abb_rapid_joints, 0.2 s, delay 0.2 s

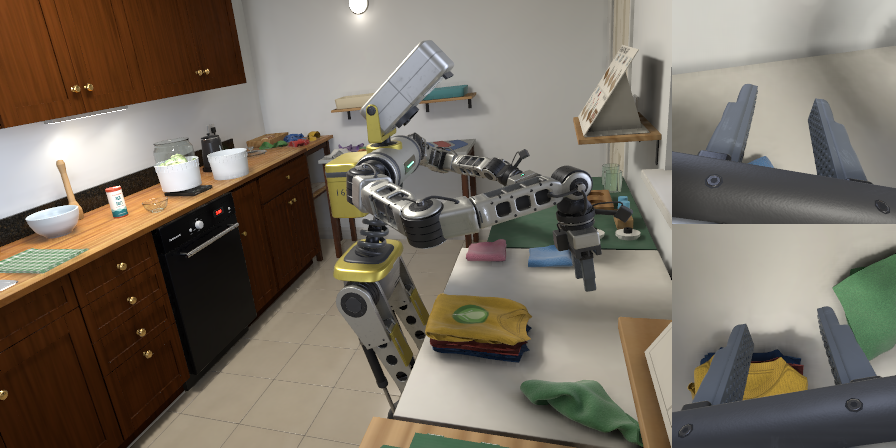R joints 82 51 -73 77 81 -92 10, 547 -334 1002, 13 3 -99, 24 -97 0, 50. L joints 13 69 -27 128 33 -25 35, 479 204 1019, 81 -49 -31, -51 -86 0, 40. Torso joints 432. Base. Camera 491 -1386 1501, -40 86 -31, 92 37 -14
T_ROB_R: MoveAbsJ [82.0,50.7,-72.6,76.6,81.0,-91.8,10.3], vmax, fine, tool0;
T_ROB_R: g_MoveTo 49.8;
T_ROB_L: MoveAbsJ [13.0,69.2,-27.1,128.4,33.1,-25.0,35.1], vmax, fine, tool0;
T_ROB_L: g_MoveTo 40.2;
Set_torso [432.0];
Set_base [0.0,0.0,0.0];

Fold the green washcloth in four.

T_ROB_R: MoveAbsJ [80.7,50.8,-73.1,75.9,79.9,-91.1,14.1], vmax, fine, tool0;
Set_base [0.1,0.0,0.0];
